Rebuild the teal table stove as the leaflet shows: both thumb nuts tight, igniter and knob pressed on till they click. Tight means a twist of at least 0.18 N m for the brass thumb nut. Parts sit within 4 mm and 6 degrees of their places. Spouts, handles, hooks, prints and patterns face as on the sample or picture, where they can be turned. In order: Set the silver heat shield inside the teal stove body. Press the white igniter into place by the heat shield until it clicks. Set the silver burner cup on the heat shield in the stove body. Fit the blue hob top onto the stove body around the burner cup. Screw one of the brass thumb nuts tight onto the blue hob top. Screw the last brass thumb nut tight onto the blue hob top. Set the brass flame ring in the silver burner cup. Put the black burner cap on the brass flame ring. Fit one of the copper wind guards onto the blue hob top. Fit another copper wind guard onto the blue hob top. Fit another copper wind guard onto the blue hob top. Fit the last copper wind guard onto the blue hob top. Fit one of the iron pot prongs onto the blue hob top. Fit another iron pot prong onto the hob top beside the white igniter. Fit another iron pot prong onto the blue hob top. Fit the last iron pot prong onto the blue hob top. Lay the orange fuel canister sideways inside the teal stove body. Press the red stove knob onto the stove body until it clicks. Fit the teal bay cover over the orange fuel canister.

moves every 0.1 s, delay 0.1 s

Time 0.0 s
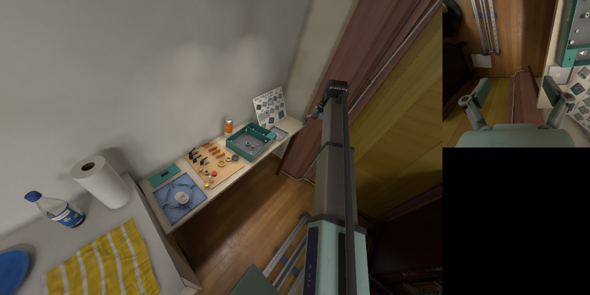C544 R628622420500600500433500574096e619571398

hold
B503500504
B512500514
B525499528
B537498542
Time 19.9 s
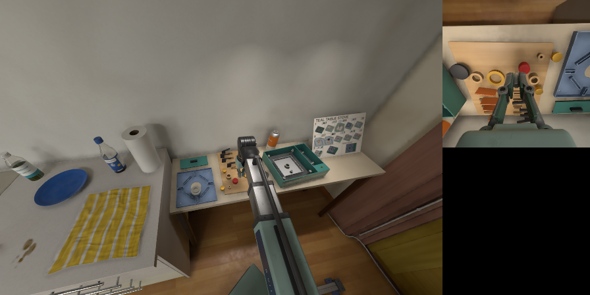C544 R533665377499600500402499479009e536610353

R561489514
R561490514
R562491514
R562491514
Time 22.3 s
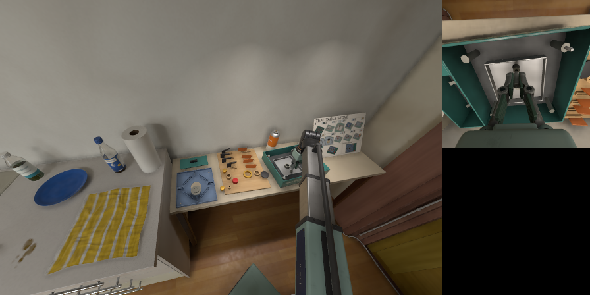C543 R611673395500600500402500480009e602617372

R499504499
R500505499
R500506500
R500506500
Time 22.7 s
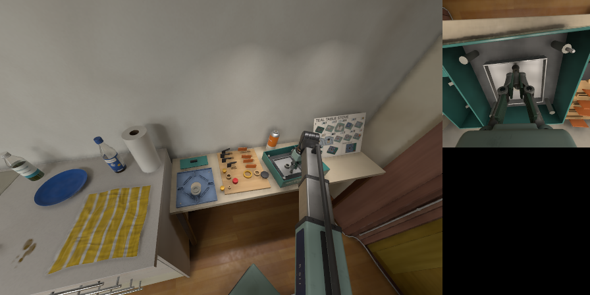C544 R610675395501600501402501480009e602618371

R500505500
R500505500
R500505500
R500505500
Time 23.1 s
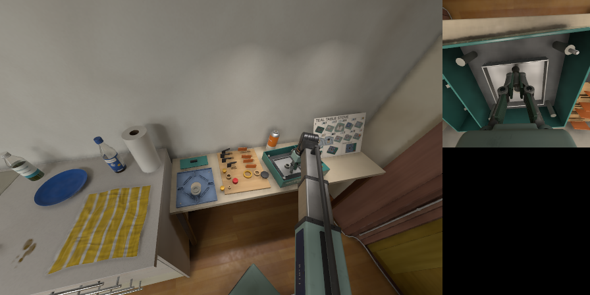C544 R610677395501600501402501480009e602620371

R500504500
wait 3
R500503500
R500504500
R500506500
R500507500
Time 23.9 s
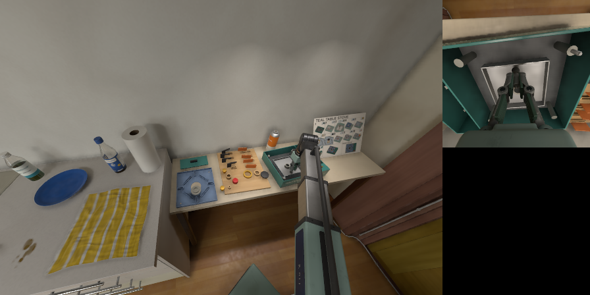C543 R611677395501600501402501480009e602621372

hold
R500507500
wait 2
R500503500
R500499500
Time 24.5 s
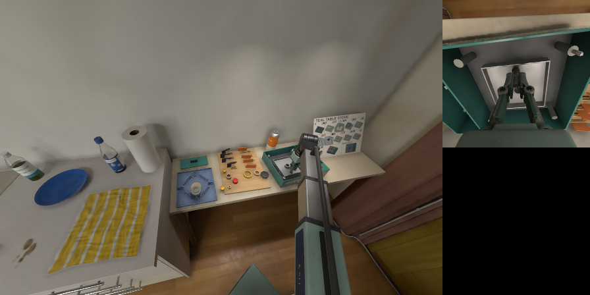C543 R611678395501600501402501480009e602621372

hold
hold
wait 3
R499498500501500500513
hold
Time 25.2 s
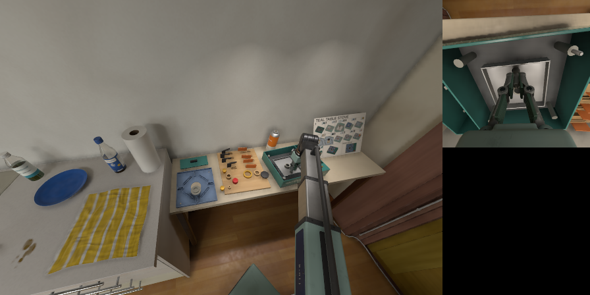C544 R611678395500600501402500480009e602621371

hold
hold
hold
hold
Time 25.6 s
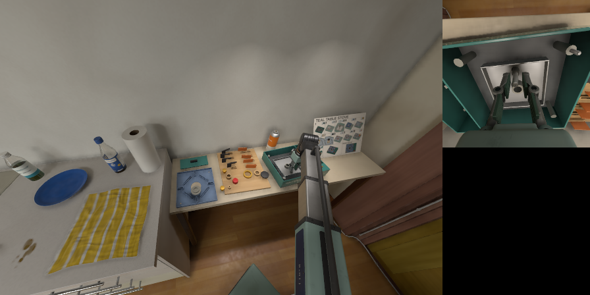C543 R610677395500600501402501480023e602620371

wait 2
R500489500
R499477499
R492469498
R482470496499500500540
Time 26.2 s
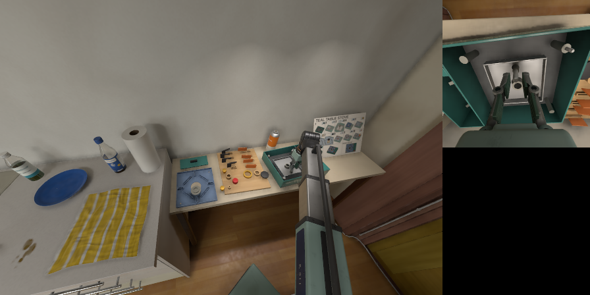C543 R610671395500600502402501480023e601615371

R465476492499500500540
R450482488500500500540
R440490485500500500529
R437494484
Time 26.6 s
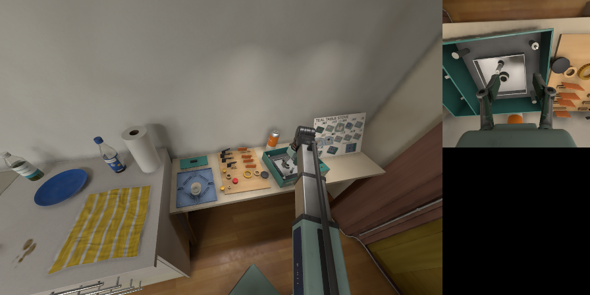C543 R594663391501600501402501480067e587609367

R436498484
R436500484
R435501484
R435502484
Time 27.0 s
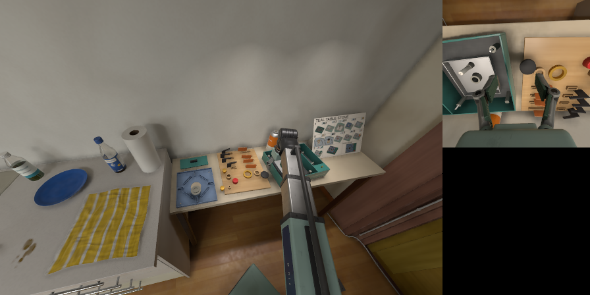C544 R571663385501600501402501480071e567608360

R435503484
R436503483
R436503483
R436502484499500500500
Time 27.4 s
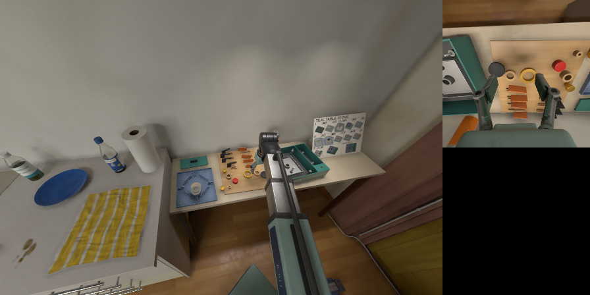C544 R548664379501600501402501481072e547609354

R436503484499500501500
R436503485
R436503484
R435503484
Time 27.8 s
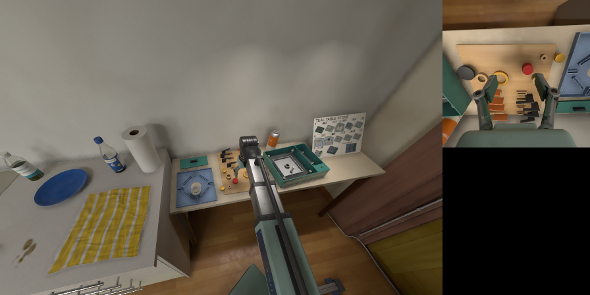C543 R525665374501600500402501481071e528610349

R435503484
R435503484
R436503484
R436503484
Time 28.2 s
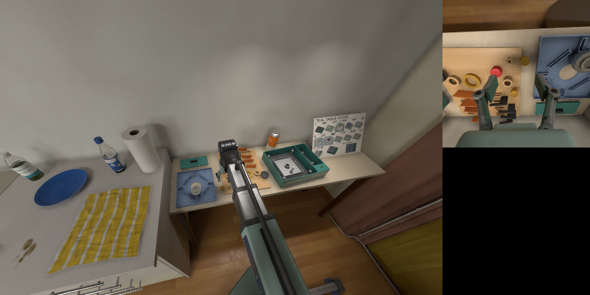C544 R501666368501600500402501481071e508611344

R436503485
R436503485
R439504485
R443506486
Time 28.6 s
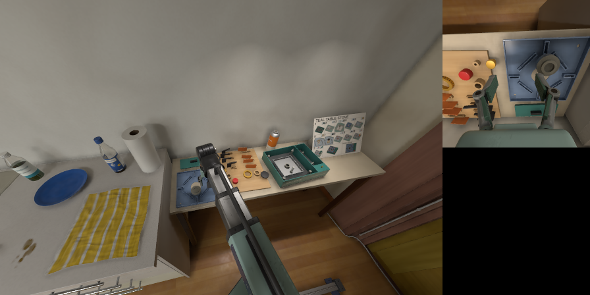C544 R479667363501600500402501481072e489612340

R456508489
R469509492
R484507495
hold
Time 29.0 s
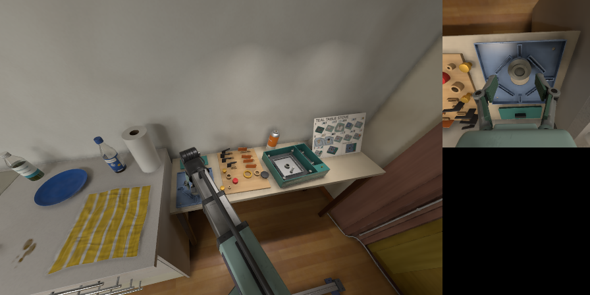C544 R466670359501600500402501481071e478615338

hold
hold
hold
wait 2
R500512501500497500500
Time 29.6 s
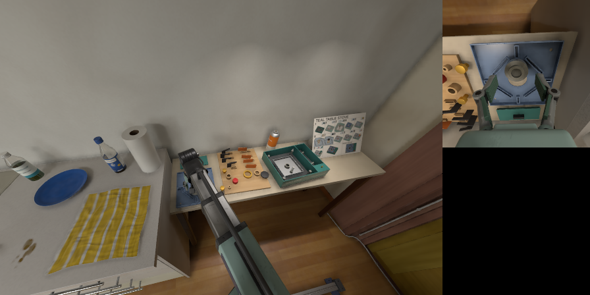C543 R465670359500600500402500481072e478615337

R500523502500494500500
R500530502
R500529501
R500519500
